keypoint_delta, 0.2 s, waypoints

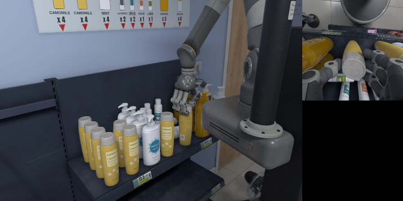R 166 397 999, 0 100 0, -76 0 -66, 50, tips 0 -35 176, 30 30 177, 0 38 178, -30 31 178. Base. Camera 601, -1 33 94, 100 3 0

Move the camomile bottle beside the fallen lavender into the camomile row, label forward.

R501500501487500488513501511t500525490i500491497m500480495r500489496
